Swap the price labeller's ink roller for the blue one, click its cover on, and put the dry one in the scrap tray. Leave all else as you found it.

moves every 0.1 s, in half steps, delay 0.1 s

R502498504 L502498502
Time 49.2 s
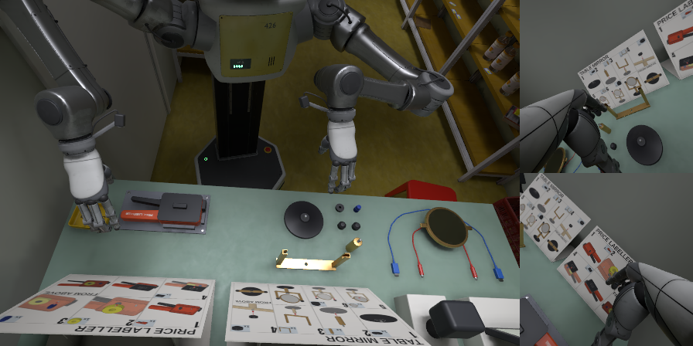C559 R429658320500600500523500403104t509490633i525612635m507613635r489613631e384566414 L562659349500600500477500597104t509510633i525388635m506387635r489387631e636636404

B500504494
B499515479
B498528461
B498537449
L509498507 B498539446
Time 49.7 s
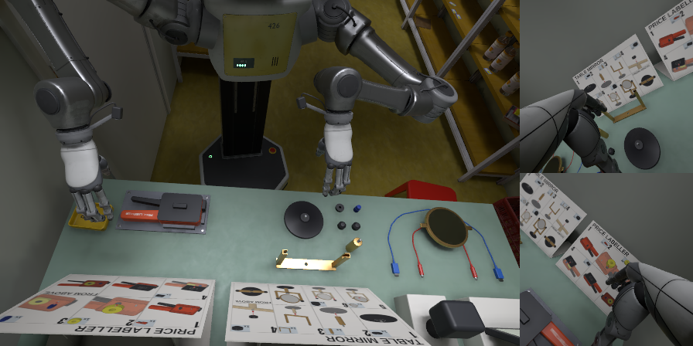C559 R424659329500600500515500401104t509490633i525612635m507613635r489613631e387566423 L558659347500600500486500599104t509510633i525388635m506387635r489387631e637636398

B498535453
B498524468
B499510485
hold
hold
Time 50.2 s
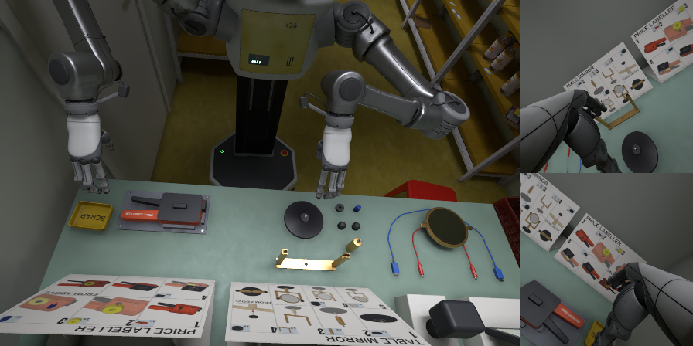C559 R420658343500600500502500400104t509490633i525612635m507613635r489613631e394566444 L556659345500600500498500600104t509510633i525388635m506387635r489387631e639636384

hold
R505494505
hold
hold
hold
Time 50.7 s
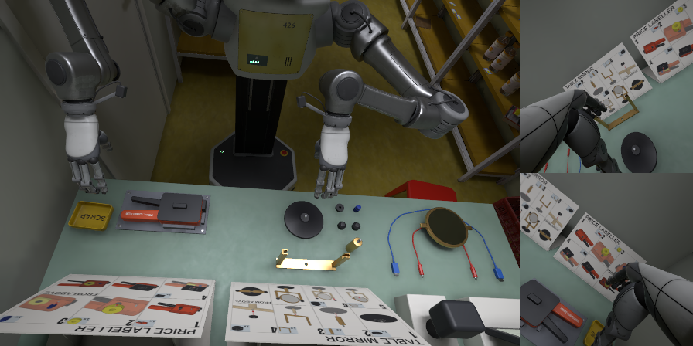C559 R419658343500600500503500400104t509490633i525612635m507613635r489613631e394566444 L555659345500600500498500600104t509510633i525388635m506387635r489387631e639636384

hold
R501502504 L500502502
R503510503e503514493 L503512503e500516500
R503524503e505526495 L503526503e500530500
R502538502e503538493 L502540502e500542500
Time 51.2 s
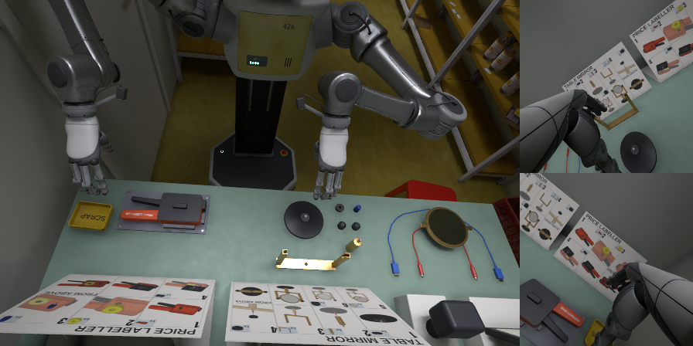C559 R419660343500600500502500400104t509490633i525612635m507613635r489613631e394568444 L555661345500600500498500600104t509510633i525388635m506387635r489387631e639637384

R502548502e496548491 L502550502e500548502
R501546504e498546492 L502546502e500546502
R501542504e501542494 L502542502e500544500
R503538503e503540493 L503540503e500542500
R503538503e503540493 L503540503e500542500
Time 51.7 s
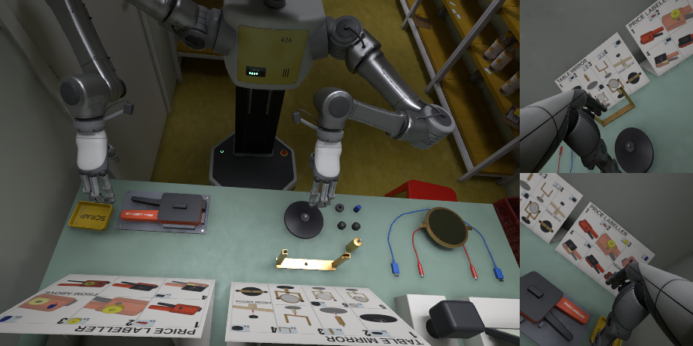C559 R419673343500600500503500400104t509490633i525612635m507613635r489613631e393580444 L555674345500600500498500600104t509510633i525388635m506387635r489387631e639649384

R501536504e503538495 L502538502e500540500
R500536502e505538495 L500536502e498540498
R500536502e505538495 L500538502e498542498
R501538504e503540495 L502540502e500544500
R503538503e503540495 L503540503e500542500
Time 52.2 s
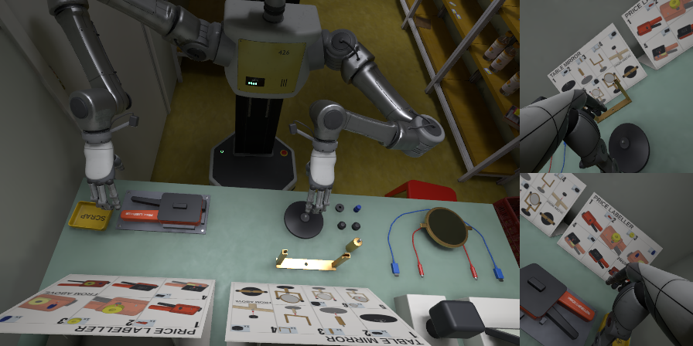C559 R419684343500600500502500400104t509490633i525612635m507613635r489613631e393591444 L555685345500600500498500600104t509510633i525388635m506387635r489387631e639660384

R503536503e507536494 L503536503e500540500
R502526502e512528497 L502526502e497534497
R500512502e510514498 L502512502
hold
R503496503
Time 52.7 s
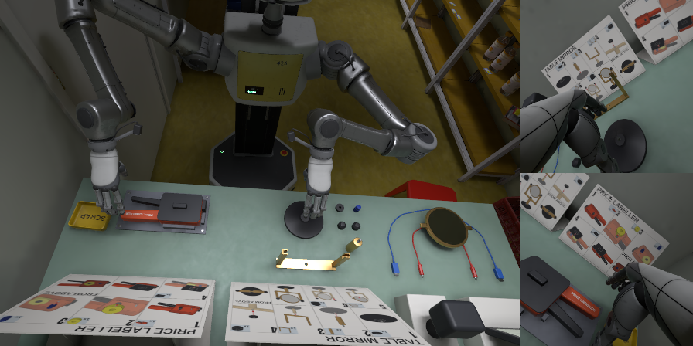C559 R419691343500600500503500400104t509490633i525612635m507613635r489613631e394599444 L555692345500600500498500600104t509510633i525388635m506387635r489387631e639669384

hold
L500500502
hold
hold
Lr499514501
Lr498542493
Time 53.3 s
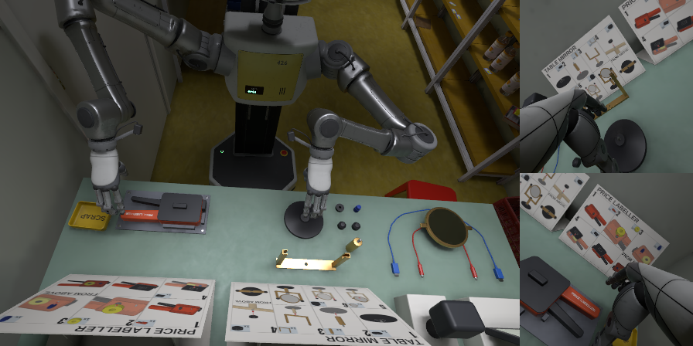C559 R419691343500600500503500400104t509490633i525612635m507613635r489613631e394599444 L555692345500600500498500600104t509510633i525388635m506387635r489387631e639669384

Li501500500r500565465
Lr501552445
Lr502527453
hold
Lr501501493
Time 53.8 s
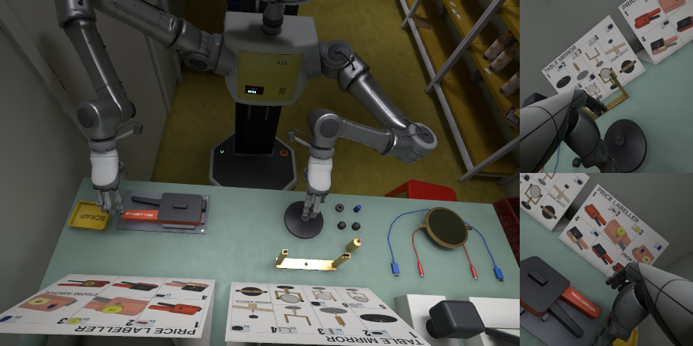C559 R419691343500600500503500400104t509490633i525612635m507613635r489613631e394599444 L555692345500600500498500600104t509510633i526388635m506387635r489457578e639669384

Lr501499495
Lr500499496
Rr499486501
Rr499458493
Ri501500500r500435464
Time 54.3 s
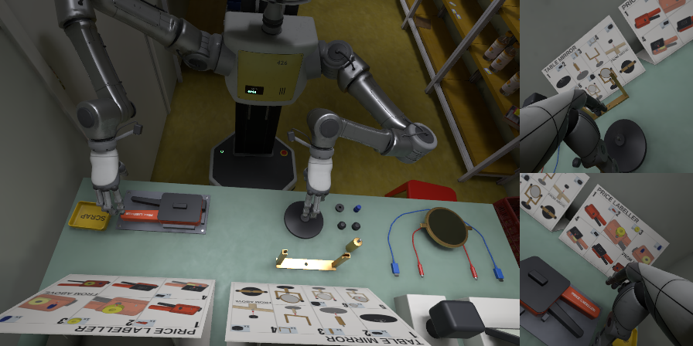C559 R419691343500600500503500400104t509490633i525612635m507613635r488605632e394599444 L555692345500600500498500600104t509510633i526388635m506387635r489457572e639669384

Rr501448445
Rr502474453
hold
Rr501499493
Rt500503501i500499500m500499500r500500495 Lt500497501i500501501m500501500
